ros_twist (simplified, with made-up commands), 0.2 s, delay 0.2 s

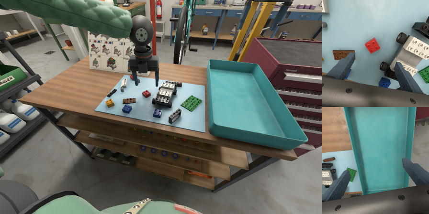R 735 -303 297, 0 0 -100, 0 -100 0, 110. L 595 126 93, 1 -1 -100, 3 -100 1, 84. Camera 142 8 416, 69 8 -72, 11 -99 0

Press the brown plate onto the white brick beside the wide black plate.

right_twist: {linear: {x: 0.001, y: 0.001, z: 0.000}, angular: {x: 0.00, y: 0.00, z: 0.00}}
right_gripper: {position: 0.110}
left_twist: {linear: {x: -0.069, y: 0.130, z: -0.131}, angular: {x: 0.01, y: -0.03, z: 0.30}}
left_gripper: {position: 0.084}
